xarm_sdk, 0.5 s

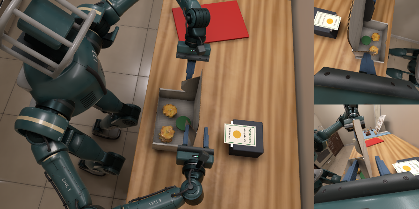R 514 -73 187, -14 97 -20, 99 15 3, 50. L 445 117 187, 8 -56 -82, -99 -14 0, 0. Base. Camera 478 -412 1098, -11 39 -91, 96 28 0
right.set_servo_cartesian([514.2, -72.9, 186.5, 171.6, -78.2, 106.8])
right.set_gripper_position(385)
left.set_servo_cartesian([444.7, 116.7, 187.3, 179.8, -34.5, -81.8])
left.set_gripper_position(0)
base.move(0.0, 0.0, 0.0)

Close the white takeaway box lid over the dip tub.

right.set_servo_cartesian([512.8, -71.1, 187.5, 171.5, -78.2, 107.4])
right.set_gripper_position(53)
left.set_servo_cartesian([441.8, 117.0, 186.1, 179.4, -34.6, -80.8])
base.move(-0.1, -0.2, 0.0)
